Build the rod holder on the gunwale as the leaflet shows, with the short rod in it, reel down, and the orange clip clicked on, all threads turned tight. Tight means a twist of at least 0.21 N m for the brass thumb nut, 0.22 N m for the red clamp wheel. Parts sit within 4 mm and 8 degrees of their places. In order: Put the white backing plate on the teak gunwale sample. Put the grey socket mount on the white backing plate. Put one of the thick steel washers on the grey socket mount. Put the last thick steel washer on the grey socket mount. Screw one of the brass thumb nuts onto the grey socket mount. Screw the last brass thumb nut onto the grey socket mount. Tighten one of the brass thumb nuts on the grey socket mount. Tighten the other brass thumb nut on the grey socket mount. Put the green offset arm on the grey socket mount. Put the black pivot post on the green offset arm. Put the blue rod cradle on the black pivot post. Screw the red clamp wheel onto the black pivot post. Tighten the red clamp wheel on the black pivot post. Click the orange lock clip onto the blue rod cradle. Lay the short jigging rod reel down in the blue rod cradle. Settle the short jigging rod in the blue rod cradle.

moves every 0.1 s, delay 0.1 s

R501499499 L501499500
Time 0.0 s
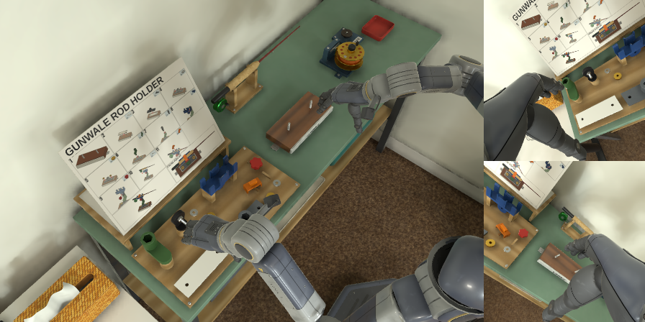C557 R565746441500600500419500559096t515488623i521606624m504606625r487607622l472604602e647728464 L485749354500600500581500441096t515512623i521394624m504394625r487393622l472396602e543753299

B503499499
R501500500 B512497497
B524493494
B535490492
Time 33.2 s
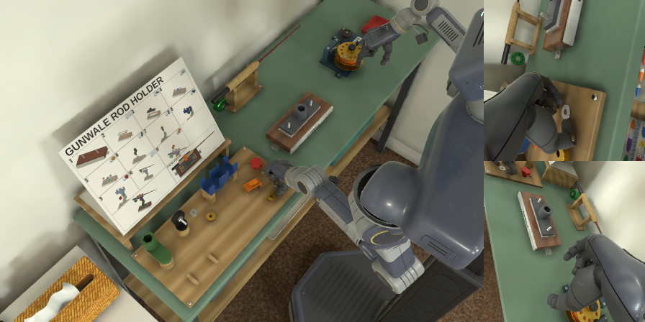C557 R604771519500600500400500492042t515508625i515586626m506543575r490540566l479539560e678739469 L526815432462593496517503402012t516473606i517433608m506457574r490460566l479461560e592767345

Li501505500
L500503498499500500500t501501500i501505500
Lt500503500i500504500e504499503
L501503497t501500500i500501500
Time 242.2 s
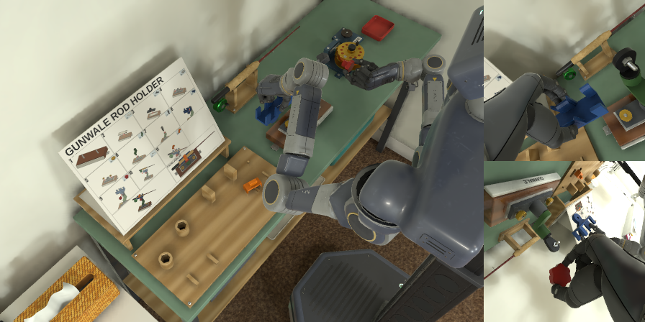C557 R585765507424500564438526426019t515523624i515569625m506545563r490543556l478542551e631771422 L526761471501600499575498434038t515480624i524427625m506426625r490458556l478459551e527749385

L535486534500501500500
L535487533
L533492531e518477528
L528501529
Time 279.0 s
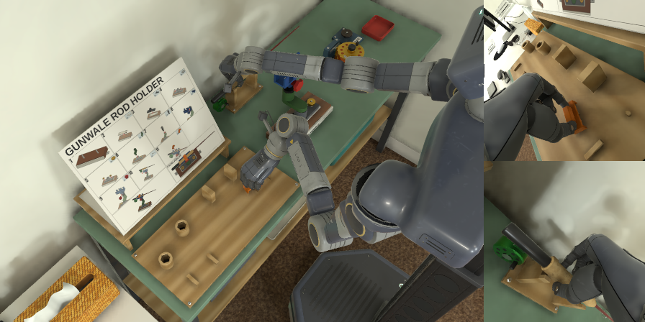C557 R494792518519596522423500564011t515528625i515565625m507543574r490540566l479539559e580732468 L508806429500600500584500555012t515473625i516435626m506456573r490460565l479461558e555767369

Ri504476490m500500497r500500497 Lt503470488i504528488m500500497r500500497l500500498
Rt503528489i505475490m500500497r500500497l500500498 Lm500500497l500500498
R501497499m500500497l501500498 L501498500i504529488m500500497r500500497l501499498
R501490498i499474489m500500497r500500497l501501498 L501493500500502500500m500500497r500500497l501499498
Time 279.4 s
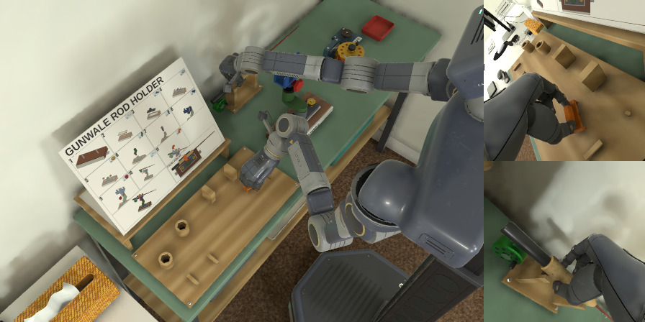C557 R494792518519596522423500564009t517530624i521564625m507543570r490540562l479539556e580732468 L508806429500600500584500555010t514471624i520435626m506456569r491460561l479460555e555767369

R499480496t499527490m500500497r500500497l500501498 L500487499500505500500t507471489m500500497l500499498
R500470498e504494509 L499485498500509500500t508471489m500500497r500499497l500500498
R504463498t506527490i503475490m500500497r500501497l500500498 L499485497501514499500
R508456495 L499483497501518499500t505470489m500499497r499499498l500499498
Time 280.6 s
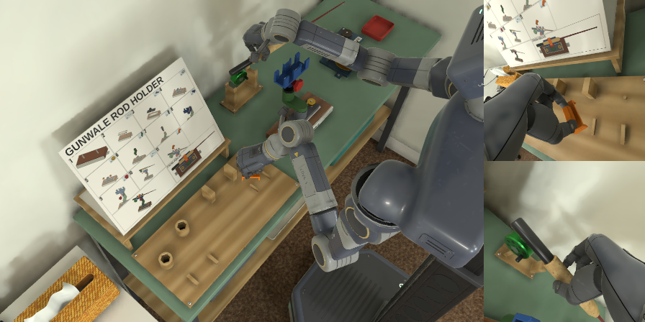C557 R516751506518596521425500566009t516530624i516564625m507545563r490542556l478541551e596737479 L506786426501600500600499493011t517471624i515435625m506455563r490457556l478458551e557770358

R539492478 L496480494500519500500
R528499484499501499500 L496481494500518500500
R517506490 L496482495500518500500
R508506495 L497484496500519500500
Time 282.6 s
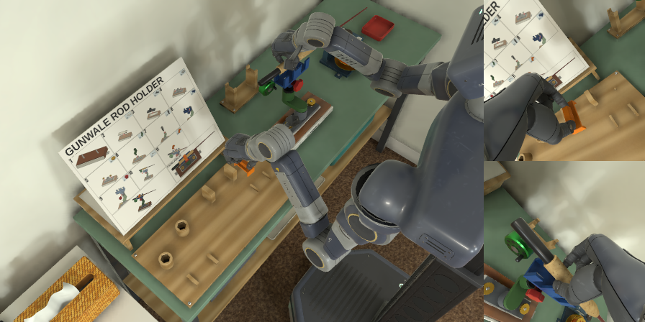C557 R534750496520597517421505561009t516530624i516564625m507545562r490543556l478541551e606745477 L502766421502600500574498432011t514471624i515435625m506455563r490457556l478458551e552769359

R500500499497494499500
R500500499498496499500e502497504
hold
hold
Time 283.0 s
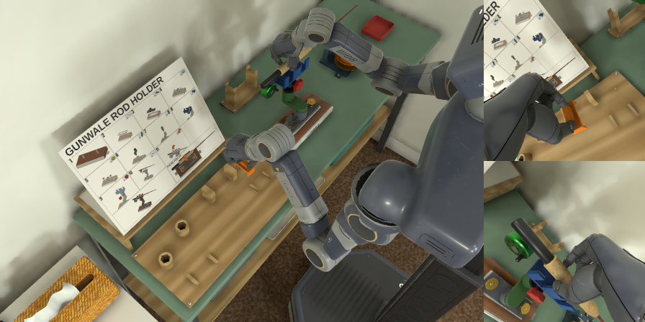C557 R533751496521597515416510554009t516530624i516564625m507545562r490543556l478541551e607745478 L502766421502600500574498432011t515471624i515435625m506455563r490457556l478458551e552769359

hold
hold
hold
R500500498
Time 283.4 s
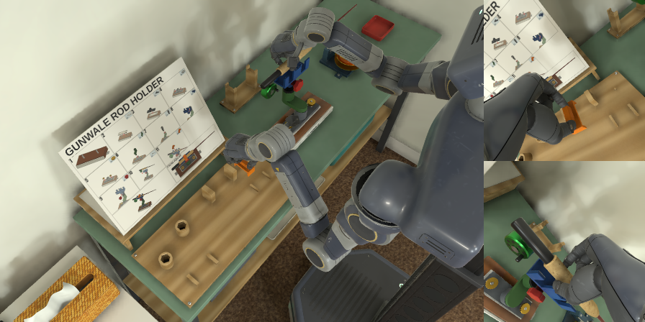C557 R533751496521597515416510553009t516530624i516564625m507545562r490543556l478541551e607744479 L502766421502600500574498432011t515471624i515435625m506455563r490457556l478458551e552769359

hold
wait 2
R501500499
R501502500499500501500
R501504501t502527490
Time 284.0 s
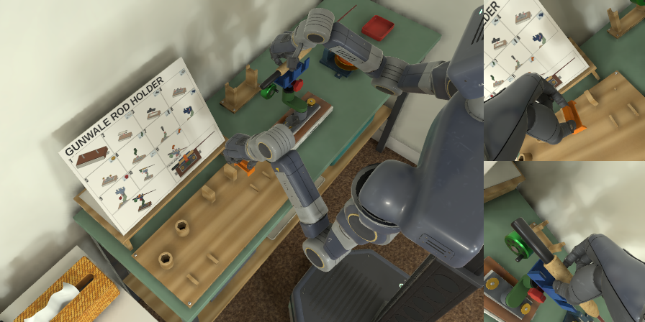C557 R533751496521597514416510553009t516530624i516564625m507545562r490543556l478541551e607745478 L502766421502600500574498432011t515471624i515435625m506455563r490457556l478458551e552769359

R502504500
R501504500
R501504499
R501504499500501500500
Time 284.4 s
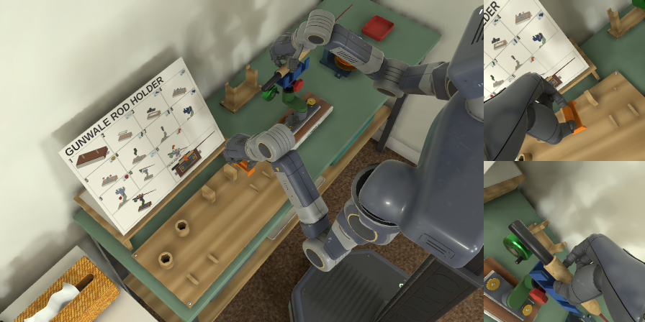C557 R533753496520597514416510553009t515530624i516564625m507545562r490543556l478541551e608746478 L502766421502600500574498432011t515471624i515435625m506455563r490457556l478458551e552769359

R501504499
R501504499500501500500
R501504500500502500500
R501504500500502500500
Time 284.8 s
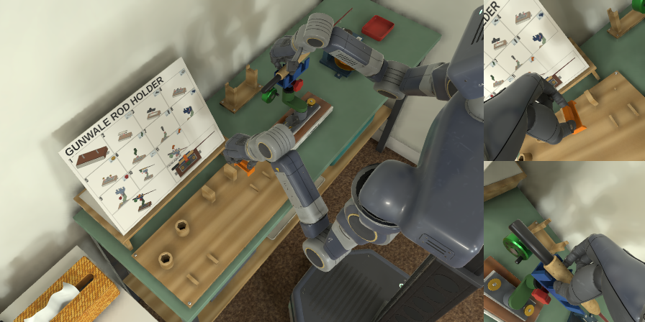C557 R533756496520597513417510555009t514530624i516564625m507545562r490543556l478541551e609747477 L502766421502600500574498432011t515471624i515435625m506455563r490457556l478458551e552769359

R500505499500502500500
R500505499500502500500
R501504499500502500500t505527489
R501504499
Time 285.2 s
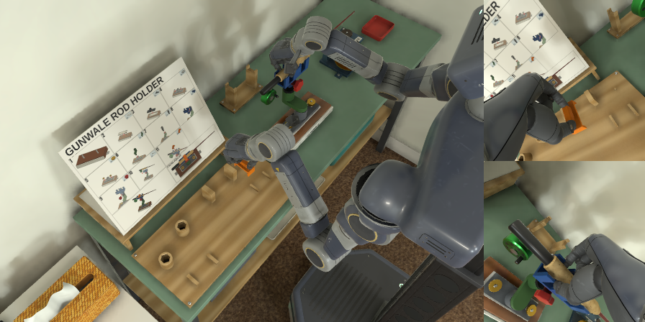C557 R533758496521597512419510557009t514530624i516564625m507545562r490543556l478541551e609748476 L502766421502600500574498432011t515471624i515435625m506455563r490457556l478458551e552769359

R501504499
R501504499
R501504499
R501503499
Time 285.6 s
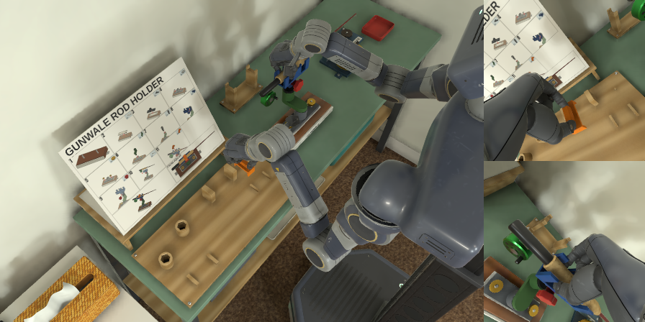C557 R533760496521597512419510558009t515530624i516564625m507545562r490543556l478541551e609749475 L502766421502600500574498432011t515471624i515435625m506455563r490457556l478458551e552769359

hold
hold
R500500498
R500500498500499500500
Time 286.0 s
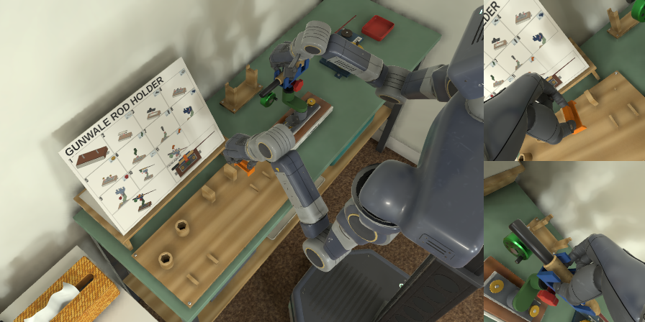C557 R533761496521597512419510558009t515530624i516564625m507545562r490543556l478541551e610750475 L502766421502600500574498432011t515471624i515435625m506455563r490457556l478458551e552769359

R500500498500498500500
R500500498500498500500
hold
R500500499500499500500
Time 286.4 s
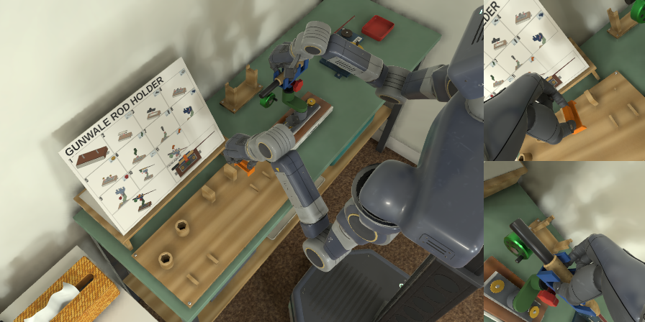C557 R533761496521597513418510556009t515530624i516564625m507545562r490543556l478541551e610750475 L502766421502600500574498432011t515471624i515435625m506455563r490457556l478458551e552769359

hold
hold
R501498498500499500500
R501496498
R500497499500499501500
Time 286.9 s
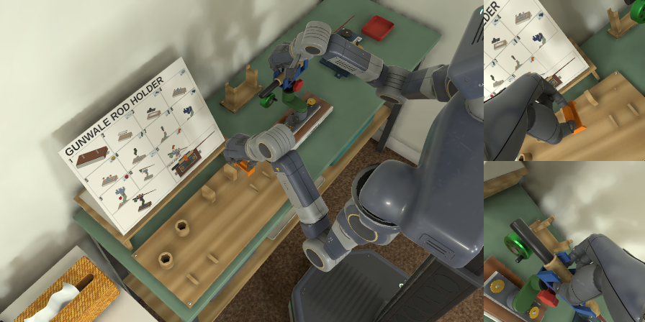C557 R533761495521597513417510555009t515530624i516564625m507545562r490543556l478541551e610750475 L502766421502600500574498432011t515471624i515435625m506455563r490457556l478458551e552769359

hold
R501498499
hold
hold
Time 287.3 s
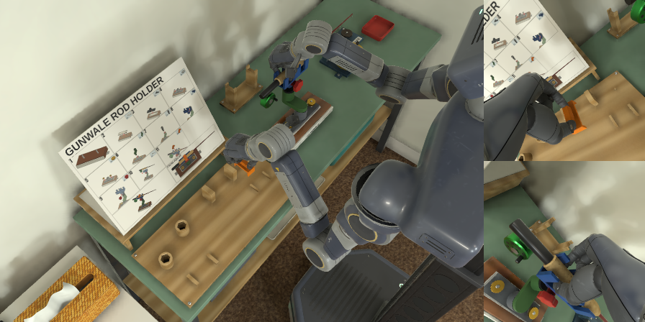C557 R533761495520597513416510554009t515530624i516564625m507545562r490543556l478541551e610750475 L502766421502600500574498432011t515471624i515435625m506455563r490457556l478458551e552769359

hold
R500499498
R500499497
hold
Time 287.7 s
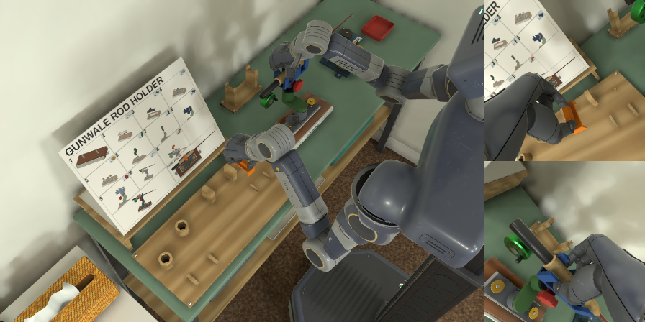C557 R533761495520597513417510554009t515530624i516564625m507545562r490543556l478541551e610750475 L502766421502600500574498432011t515471624i515435625m506455563r490457556l478458551e552769359

hold
R500500499
R500501499
hold
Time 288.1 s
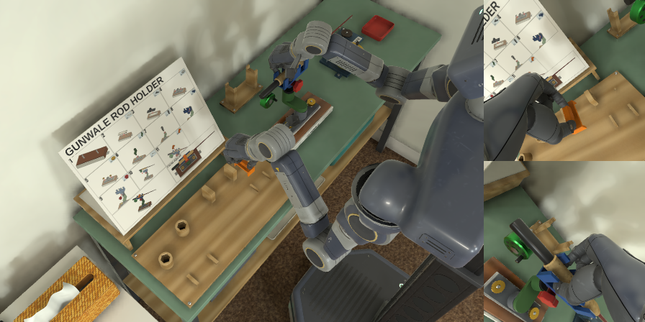C557 R532761495520597513416510554009t515530624i516564625m507545562r490543556l478541551e610750474 L502766421502600500574498432011t515471624i515435625m506455563r490457556l478458551e552769359

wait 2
R501500499t502514496i502486496
Rt499500500i500499500
Rt500498500i500501500
Rt500498500i500503500
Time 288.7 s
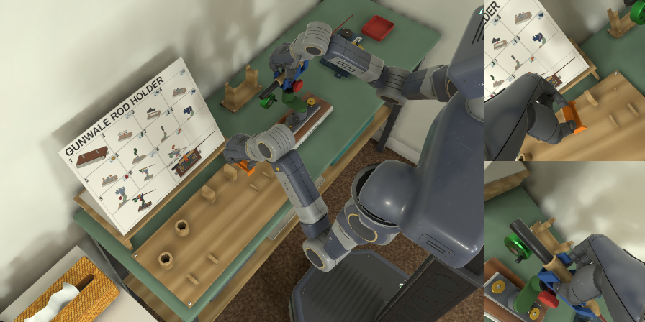C557 R533761495520597513416510554011t515529624i515564625m507545562r490543556l478541551e610750474 L502766421502600500574498432011t515471624i515435625m506455563r490457556l478458551e552769359

Rt500498500i500504500
Rt500492500i500509500m500499503r500499502l500499502
Rt500490500i500512500m500499506r500497503l501497503
Rt500492500i500513500m499500507r500499505l500498505
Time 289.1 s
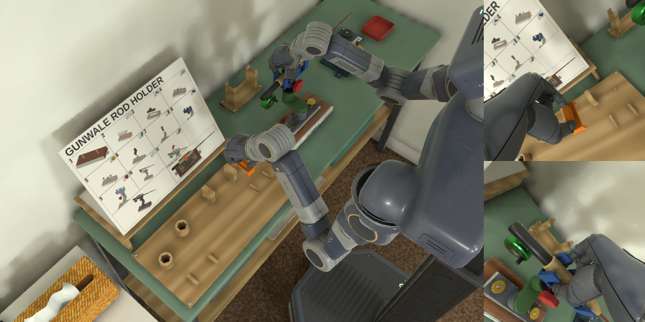C557 R533761495520597513416510554017t515525624i515569625m507545563r490543556l478541551e610750474 L502766421502600500574498432011t515471624i515435625m506455563r490457556l478458551e552769359

Ri500504500m499500506r500499503
Ri500499500m500500506r500501505l500500502
R501494499m500499504r500499505l501500502
R501485499r500499505
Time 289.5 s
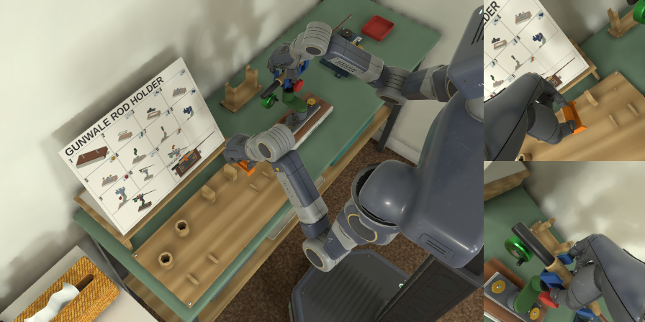C557 R533761495520597513417510554029t515517624i515578625m506544572r490541562l478539556e610750475 L502766421502600500574498432011t515471624i515435625m506455563r490457556l478458551e552769359

R500477499m500500501r500500502l501500502
R501472499m500500501r500500501l500500502
R502471500 L501495500
R503471501e491483512 L501486501
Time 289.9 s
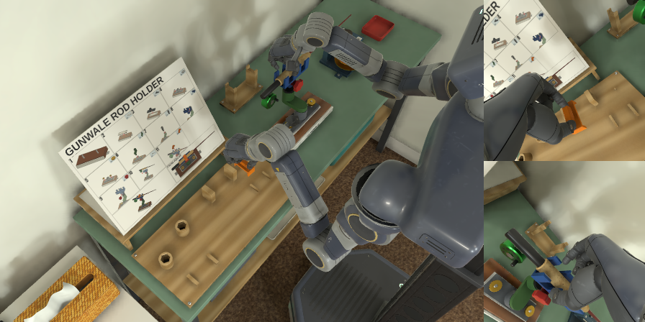C557 R533752495520597513416510554028t515517624i515577625m506544574r490541566l479539558e607746477 L502766421502600500574498432011t515471624i515435625m506455563r490457556l478458551e552769359

R512473507499500501500 L505479509
R527477517498499502500 L511477523
R538482525497499503500 L517479535
R543486528497499504500 L521482541500499500500
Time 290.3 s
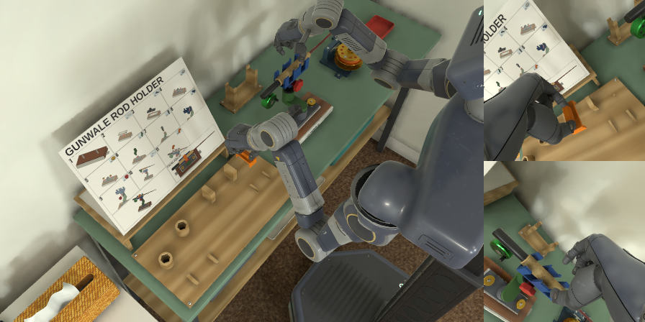C557 R540740500517598512416509553028t515517624i515577625m506543574r490540566l478539559e610741483 L504757428502600500574498432011t515471624i515435625m506455563r490457556l478458551e546765370

R544488529497499505500 L522485543
R544489528497499505500 L521487543501499500500
R544490528497500504500e528501505 L520487542
R544491528497500503500e527499505 L520488542
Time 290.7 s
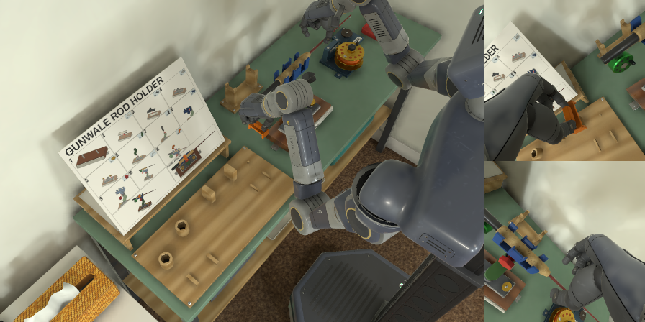C557 R559735513510599507415505552028t515517624i515577625m506543574r490540566l478539559e623743485 L514751448502600500575498433011t515471624i515435625m506455563r490457556l478458551e543758384

R544492528497499504500e525498504 L521488543
R543492528497499504500e525497503 L521488543
R542494528497499504500e530493505 L521488543501499500500
R541497526497499504500e530494503 L520488542
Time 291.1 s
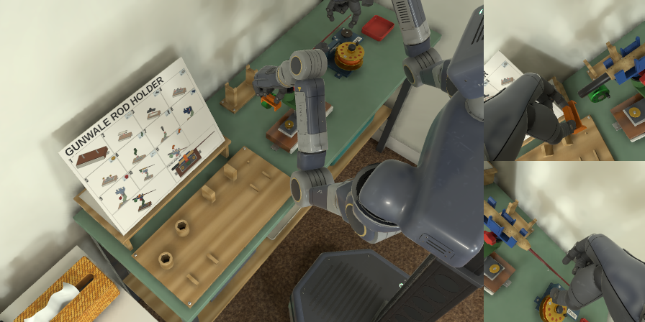C557 R576732525504600503414502551028t515517624i515577625m506543574r490540566l478539559e632743486 L522747465502600500575498433011t515471624i515435625m506455563r490457556l478458551e544751394

R533502521498500503500 L520489542
R521507513 L520489543502499499500
R510508505 L519492541
R503503500 L518495539
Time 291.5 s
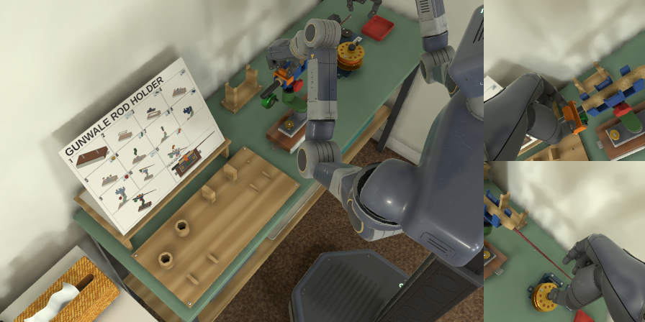C557 R591733535500600499414500550028t515517624i515577625m506543574r490540566l478539559e641742486 L531742485503600500576498435011t515471624i515435625m506455563r490457556l478458551e548739406

L515500531
L510506519
R500499498 L505507509
hold
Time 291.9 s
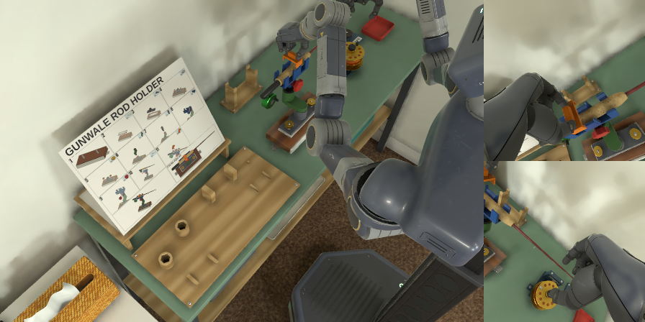C557 R591734535500600499414500550028t515517624i515577625m506543574r490540566l478539559e642742485 L538742500503600501576498435011t515471624i515435625m506455563r490457556l478458551e553729413

hold
hold
hold
hold
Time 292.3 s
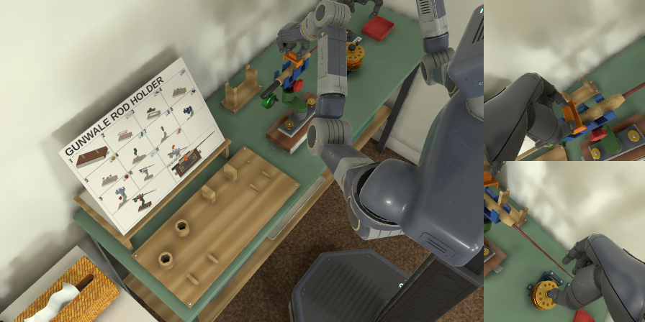C557 R591734535500600500414500550028t515517624i515577625m506543574r490540566l478539559e641742485 L538743501503600501576499435011t515471624i515435625m506455563r490457556l478458551e553729413

hold
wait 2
L499502499500498500500
L499506501500497499500
L500509500t504471489
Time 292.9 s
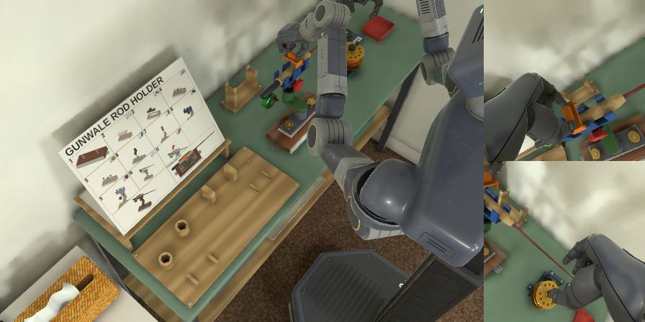C557 R591734535500600500414500550028t515517624i515577625m506543574r490540566l478539559e641742485 L538745501504600501577498437011t515471624i515435625m506455563r490457556l478458551e553729413

L501510499501499500500
L500510498
L500509498
L500508498
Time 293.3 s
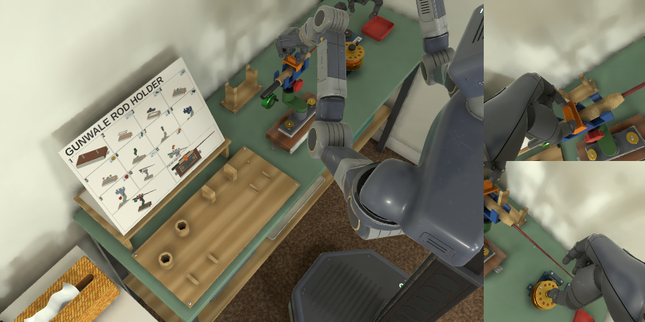C557 R591734535500600500414500550028t515517624i515577625m506543574r490540566l478539559e641742485 L538749501504600502578498437011t516472624i515435625m506455563r490457556l478458551e553731412

L500508498
L500508498
L500508498
L500509498
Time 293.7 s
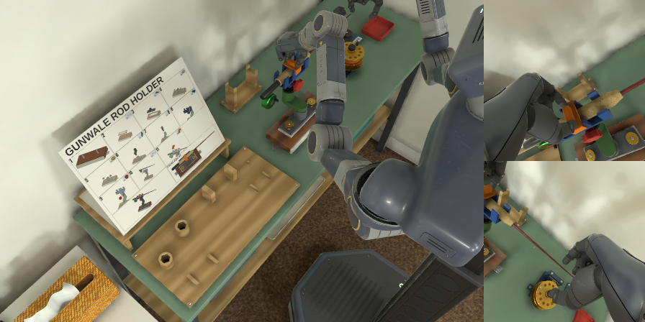C557 R591734535500600500414500550028t515517624i515577625m506543574r490540566l478539559e641742485 L538752501503600503578499437011t516472624i515435625m506455563r490457556l478458551e553733411

L500513498
L500517498
L500520497
hold
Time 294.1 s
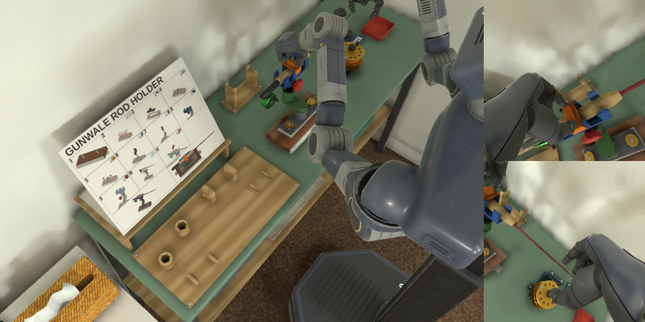C557 R592734535500600500414500550028t515517624i515577625m506543574r490540566l478539559e641742485 L538752502503600504578500437011t516471624i515435625m506455563r490457556l478458551e553733411

hold
L499509497t502478493i504523492
L500501497t500492498i501508498
L500499497t500501500i500499500
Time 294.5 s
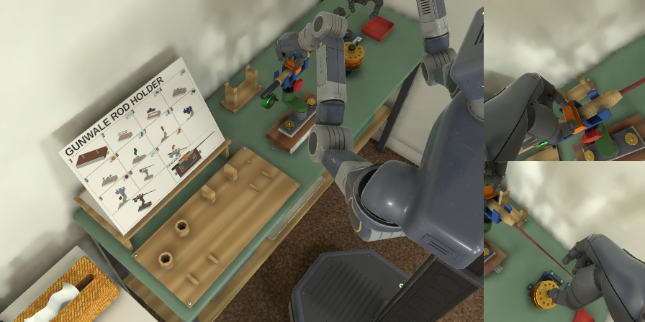C557 R591735535500600499414500550028t515517624i515577625m506543574r490540566l478539559e641742485 L538752502504600502578498437012t516472624i516435626m506455563r490457556l478458551e553733411

L501497497t499502500i499498500
L501488496t500503500i500497500
L501477496t500503500i500496500
L500467493t500508500i500492500m500501505r500502504l500500503
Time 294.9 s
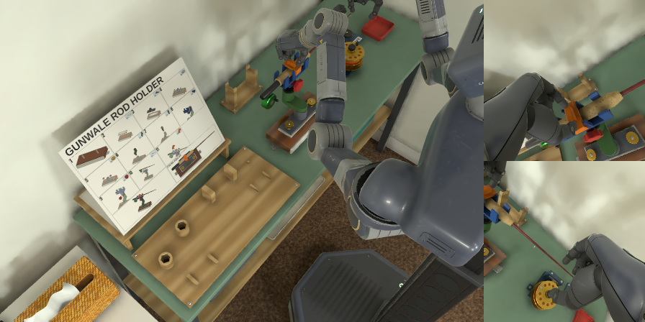C557 R591734535500600500414500550028t515517624i515577625m506543574r490540566l478539559e641742485 L538747501504600502578499437017t516475624i515431626m506455563r490457556l478458551e553731412

L501463487m500501506r500501504l500501503
L501467472t499505500i500496500m500500507r500502507l501502506
L502474457m500500506l500501504
L502483448m500500505r500500504l500500503
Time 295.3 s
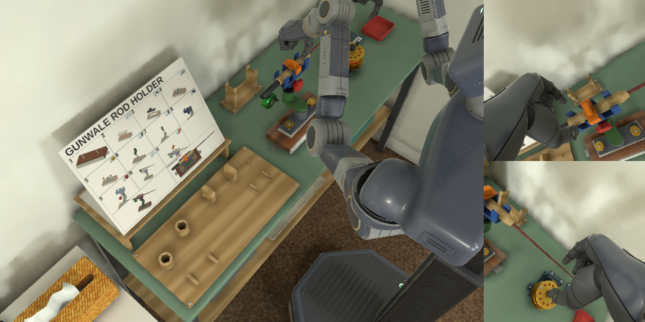C557 R591734535500600499414500550028t515517624i515577625m506543574r490540566l478539559e642742485 L538733490503600503578499437026t515482624i515424626m506456570r490460563l479460556e552732411

L502489446r500500502l500500502
L502494456m500500502r500500502
L501495469e501510494
L501495475r500500502l500500501e527509498
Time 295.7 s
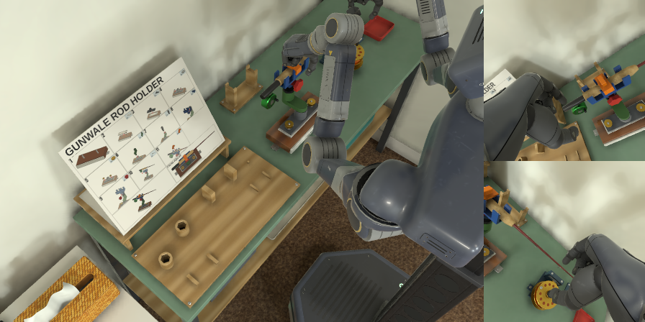C557 R591734535500600500414500550028t515517624i515577625m506543574r490540566l478539559e641742485 L539730471503600503578499437027t515482624i515424626m506456574r490460565l478460558e551740406

L502496476e544509499
L502498476l500501501e541507498
L501498478e531504498
L500499486e518501499
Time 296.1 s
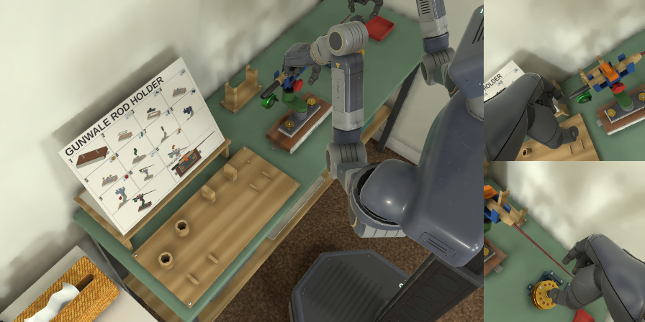C557 R592734535500600499414500550028t515517624i515577625m506543574r490540566l478539559e642742485 L540728463504600503578499437027t515482624i515424626m506456574r490459566l478461559e565742406

L499500494
Ll501500500
hold
L500500500t500497500i500503500
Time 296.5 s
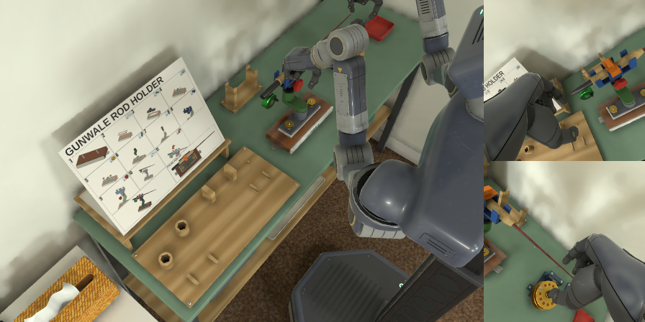C557 R591734535500600500414500550028t515517624i515577625m506543574r490540566l478539559e641742486 L539728461504600502578498437027t515482624i515424626m506456574r490459566l479461560e569743405

L495505506t500493499i500508498r500500499e504499500
L489511514500501501500t500497500i500503500e506499500
L483518523499501501500t501492499i501509499m500500499l500500499e500499500
L477523529499501501500t500501501i500498501m500500501l500499500e492499501
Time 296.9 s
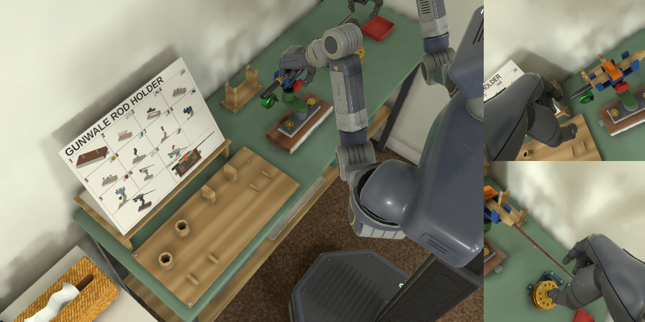C557 R591734535500600500414500550028t515517624i515577625m506543574r490540566l478539559e641742485 L535733467503600501577498437019t515477624i516430625m506456574r490460566l479461559e570742405

L474527532500501502500m500500501l500500501e489499502
L475530531500501502500m500500501r500500501l500500501
L482531524t500502500
L488531515501500501500
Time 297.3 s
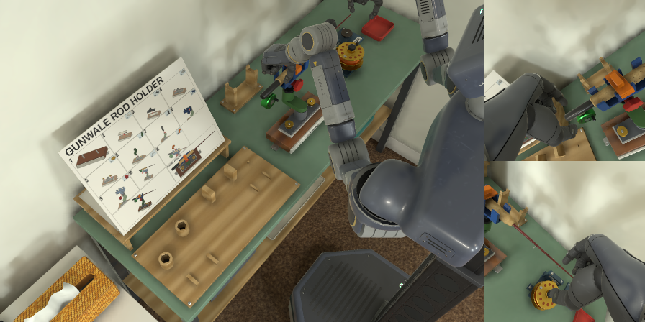C557 R591734535500600500414500550028t515517624i515577625m506543574r490540566l478539559e641742485 L525745480501600499576499436021t515478625i515428626m506456575r490460566l479461560e567742406

L493531508
L496528503
L499522499
L500515498
